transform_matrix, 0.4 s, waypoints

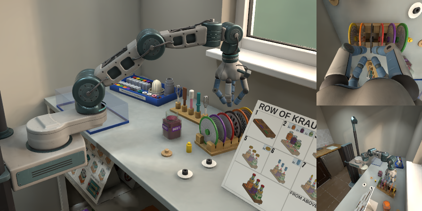R 691 -256 172, 8 -2 -100, -58 81 -6, 26, tips 0 -22 157, 22 0 158, 0 22 157, -22 0 157. Base. Camera -302 -1128 701, 55 74 -39, 80 -60 -1
matrix: -0.813 -0.577 0.080 0.691 -0.580 0.815 -0.020 -0.256 -0.053 -0.063 -0.997 0.172; gripper: 0.026; thumb: 0.000 -0.022 0.157; index: 0.022 0.000 0.158; middle: 0.000 0.022 0.157; ring: -0.022 0.000 0.157
base: 0.000 0.000 0.000

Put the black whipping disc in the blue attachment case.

matrix: -0.812 -0.579 0.070 0.688 -0.581 0.814 -0.009 -0.275 -0.051 -0.048 -0.998 0.169; thumb: 0.000 -0.023 0.158; middle: 0.000 0.023 0.157; ring: -0.022 0.000 0.158
